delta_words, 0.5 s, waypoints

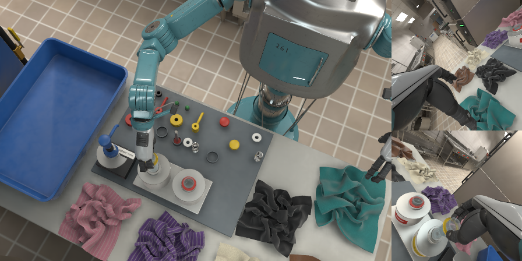R -138 1071 342, 1 100 -1, -13 -1 -99, 29, tips 15 25 124, 24 68 126, 6 69 125. L 501 954 303, 0 100 0, 43 0 91, 96, tips 15 12 123, 21 -106 124, 4 -106 125. Base. Camera 2198, 0 93 37, 100 0 0

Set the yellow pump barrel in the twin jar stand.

R down 32 close 15t501509498i499494499m500495499 L right 0 B500500500
